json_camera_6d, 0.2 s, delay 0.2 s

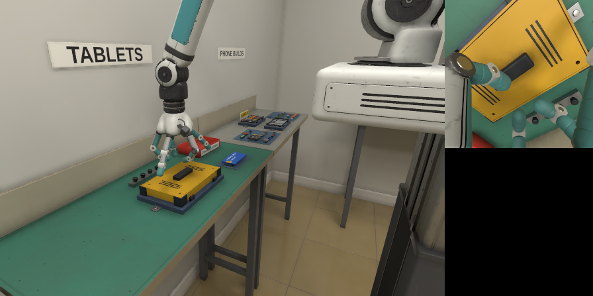R -135 37 780, -1 94 35, -87 -18 46, 38, tips 0 -28 133, 113 -37 129, 16 22 133, -16 22 132, -113 -37 129. Base. Camera 401, 1 -94 -35
{"arm": {"position": [-0.135, 0.037, 0.780], "rotation": [-0.497, 0.300, -0.814, -0.868, -0.180, 0.463], "gripper": 0.038, "thumb": [0.000, -0.028, 0.133], "index": [0.113, -0.037, 0.129], "middle": [0.016, 0.022, 0.133], "ring": [-0.016, 0.022, 0.132], "little": [-0.113, -0.037, 0.129]}, "base": [0.000, 0.000, 0.000]}

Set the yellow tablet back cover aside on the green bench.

{"arm": {"position": [-0.122, 0.038, 0.779], "rotation": [-0.468, 0.307, -0.829, -0.884, -0.169, 0.436], "gripper": 0.037, "thumb": [0.000, -0.026, 0.132], "index": [0.112, -0.036, 0.130], "middle": [0.016, 0.021, 0.132], "ring": [-0.015, 0.021, 0.132], "little": [-0.114, -0.037, 0.129]}, "base": [0.000, 0.000, 0.000]}
